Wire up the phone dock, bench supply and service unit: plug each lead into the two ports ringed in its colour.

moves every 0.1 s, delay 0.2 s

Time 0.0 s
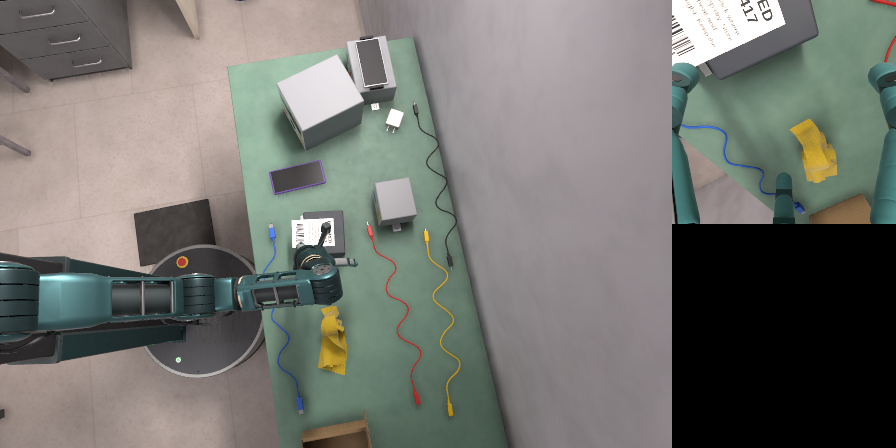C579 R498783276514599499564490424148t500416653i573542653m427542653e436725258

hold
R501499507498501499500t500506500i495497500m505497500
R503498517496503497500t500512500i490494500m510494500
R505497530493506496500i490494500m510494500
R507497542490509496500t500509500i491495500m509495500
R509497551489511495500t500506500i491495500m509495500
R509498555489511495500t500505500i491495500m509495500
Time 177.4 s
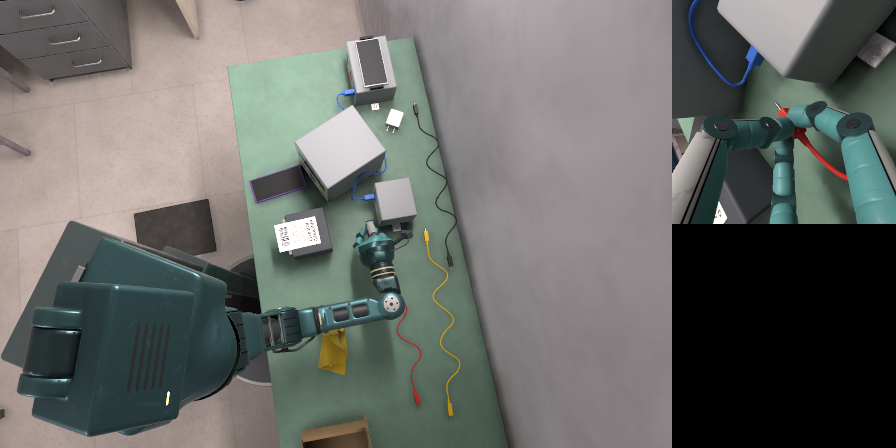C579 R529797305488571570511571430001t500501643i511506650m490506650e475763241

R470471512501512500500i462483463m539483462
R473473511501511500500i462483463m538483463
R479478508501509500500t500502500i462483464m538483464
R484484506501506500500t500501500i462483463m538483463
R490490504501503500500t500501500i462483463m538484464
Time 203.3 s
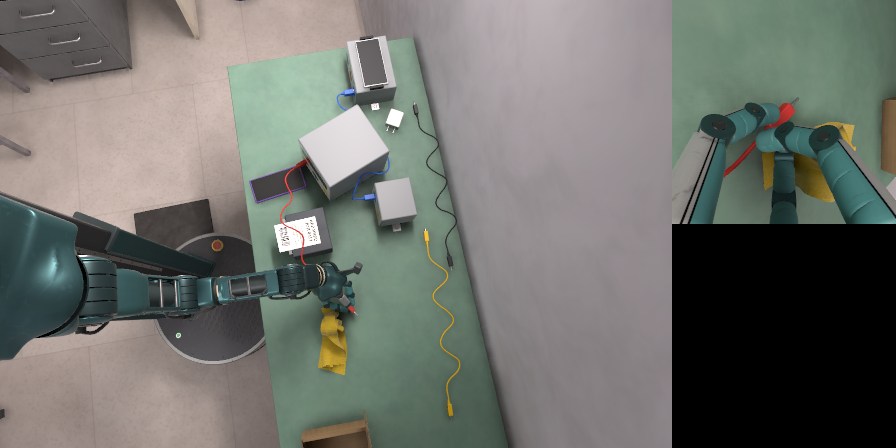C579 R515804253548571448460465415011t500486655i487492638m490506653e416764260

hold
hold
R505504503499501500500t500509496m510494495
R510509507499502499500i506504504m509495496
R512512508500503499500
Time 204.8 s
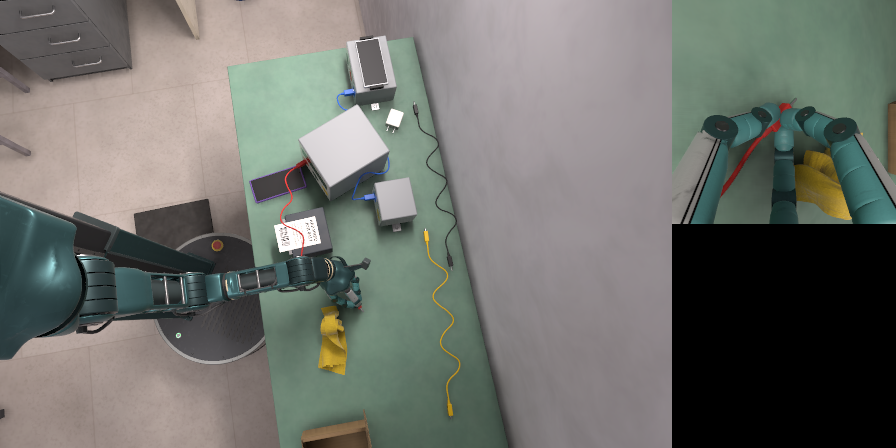C579 R520808256546570446457464417005t500487655i504502651m488507656e421763262

Ri501501500m498501500
Rt500498500i502501500m498501500
Rt500498500i503502500m498501500
Rt500495499i506503500m496502499
Rt500491498i511506501m493504498
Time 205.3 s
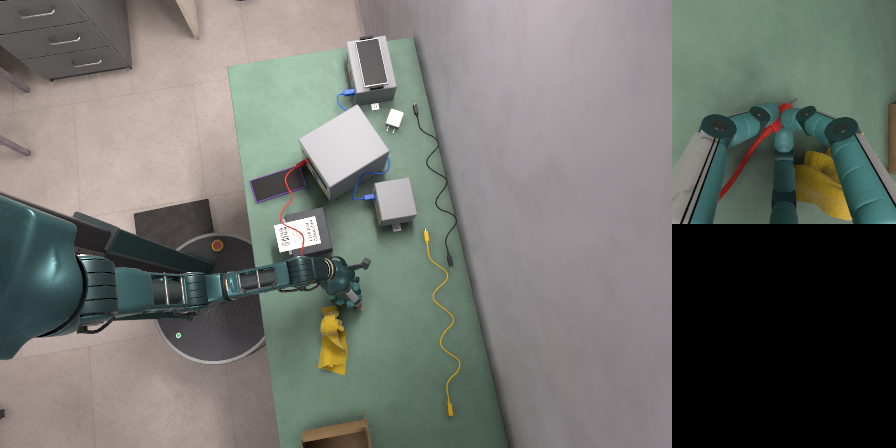C579 R520808256546570446457464417007t500486655i505503651m486508656e421763262

Rt500489497i511506501m492505497
Rm493504497
Rt500493499
Rt500496500i500500499m499500499
Rt500510497i487492493m515491494
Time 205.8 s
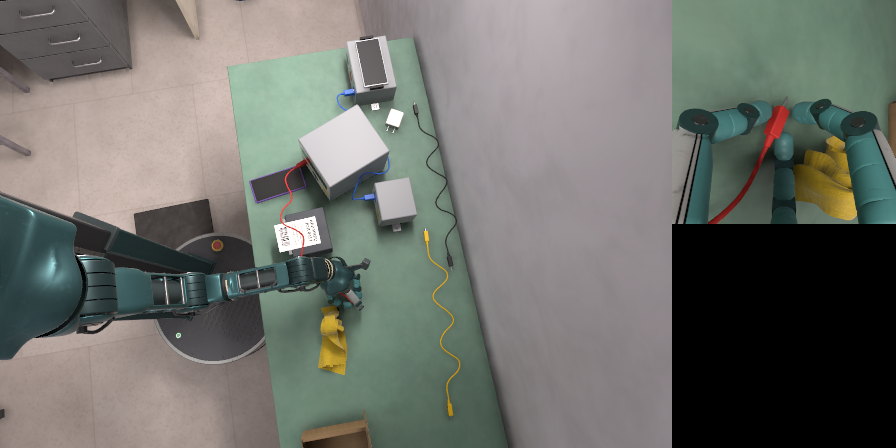C579 R520808256546570446457464417026t500478651i516509652m480512652e421763262

Rt500524489i470483479m532481481
Rt500536478i460477462m543475463
Ri469482469m533481469
Rt500524485i481489485m528484477
Rt500516491i490494493m523487484
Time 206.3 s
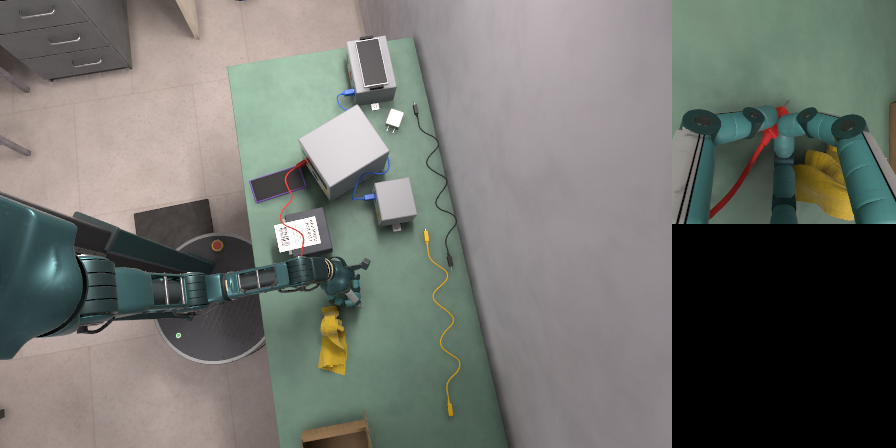C579 R520809256546570446457464417001t500485648i501501643m490506647e421763261

R500503499t500510495i514508516m515491489
R500505499t500505498i520511519m507496496
R500506499t500501499i522513517m494503504
R499507499t500495501i527515519m487507507
R499508499t500494502i527516520m486508508
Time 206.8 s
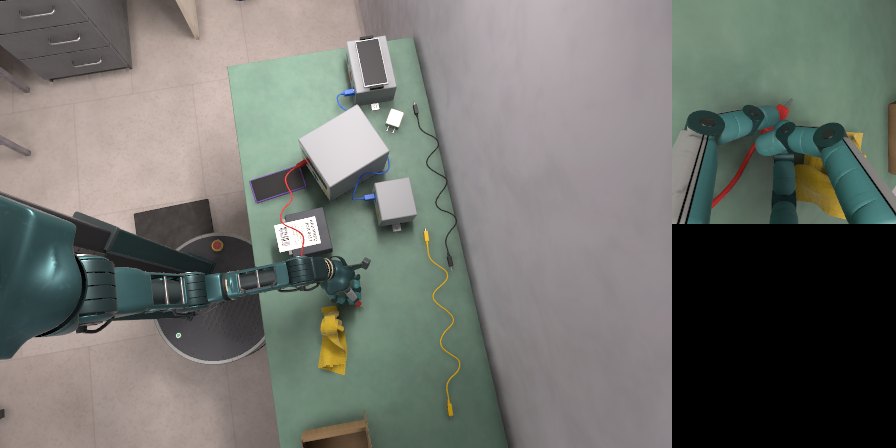C579 R520808256547570446457465417005t500486649i486492632m498501643e421763262

R499510499t500496502i527516518m489507507
Rt500509497i515508511m504497498
Rt500524488i497498499m522487484
Rt500534477i471483470m533481468
Rt500532478i461478461m533481469
